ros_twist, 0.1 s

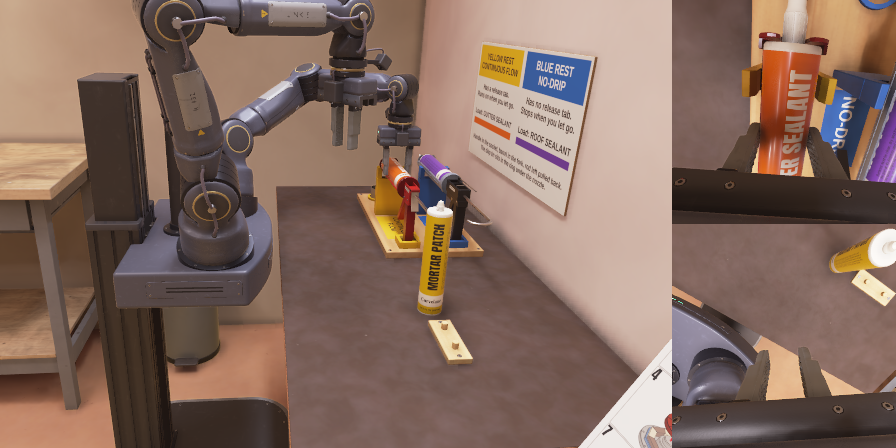R 318 -205 334, 0 0 -100, 60 -80 0, 30. L 519 208 163, 0 -1 -100, 100 2 0, 48. Base. Camera 182 -1223 559, 11 93 -36, 99 -11 4

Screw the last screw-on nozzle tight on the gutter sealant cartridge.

right_twist: {linear: {x: -0.002, y: -0.001, z: -0.007}, angular: {x: 0.00, y: 0.00, z: 0.00}}
right_gripper: {position: 0.070}
left_twist: {linear: {x: 0.000, y: 0.000, z: 0.000}, angular: {x: 0.00, y: 0.00, z: 0.00}}
left_gripper: {position: 0.060}
cmd_vel: {linear: {x: 0.000, y: 0.000}, angular: {z: 0.00}}
